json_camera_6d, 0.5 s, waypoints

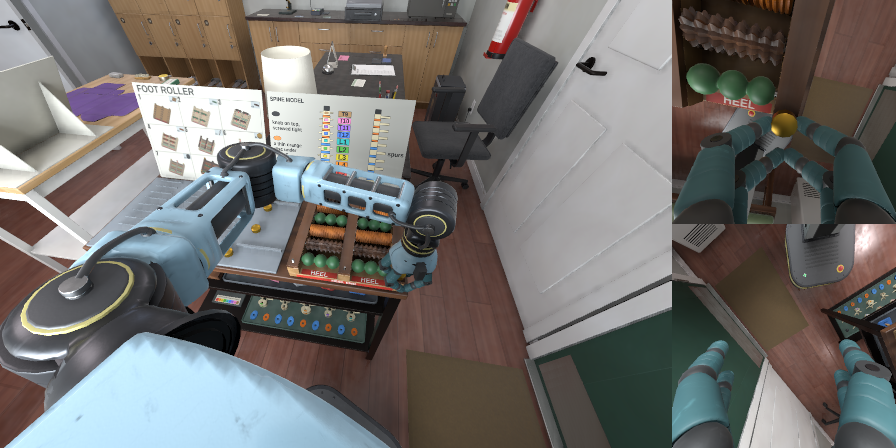R 396 205 200, 0 66 75, -74 -51 44, 112, tips 19 -66 131, 19 66 131, -19 66 131, -19 -66 131. L 146 125 525, 0 66 75, 100 -3 3, 19, tips 19 18 131, 19 -18 131, -19 -6 127, -19 6 127. Base. Head 33 49. Camera 550, 0 -66 -75
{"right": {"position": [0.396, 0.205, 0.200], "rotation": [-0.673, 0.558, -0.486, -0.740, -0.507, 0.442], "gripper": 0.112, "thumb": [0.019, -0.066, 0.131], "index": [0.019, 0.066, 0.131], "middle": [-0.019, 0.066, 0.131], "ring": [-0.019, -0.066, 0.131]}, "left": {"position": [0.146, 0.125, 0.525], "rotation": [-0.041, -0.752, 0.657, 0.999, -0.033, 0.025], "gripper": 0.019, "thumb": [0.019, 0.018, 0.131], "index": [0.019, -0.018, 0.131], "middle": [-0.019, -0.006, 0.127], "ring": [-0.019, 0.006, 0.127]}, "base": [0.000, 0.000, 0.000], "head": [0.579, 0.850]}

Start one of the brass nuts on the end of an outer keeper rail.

{"right": {"position": [0.396, 0.205, 0.200], "rotation": [-0.662, 0.567, -0.491, -0.750, -0.498, 0.436], "gripper": 0.112, "thumb": [0.019, -0.066, 0.131], "index": [0.019, 0.066, 0.131], "middle": [-0.019, 0.066, 0.131], "ring": [-0.019, -0.066, 0.131]}, "left": {"position": [0.126, 0.117, 0.534], "rotation": [0.931, -0.274, 0.241, 0.365, 0.697, -0.617], "gripper": 0.004, "thumb": [0.019, 0.004, 0.126], "index": [0.019, 0.001, 0.123], "middle": [-0.019, 0.002, 0.124], "ring": [-0.019, -0.001, 0.123]}, "base": [0.000, 0.000, 0.000], "head": [0.579, 0.850]}
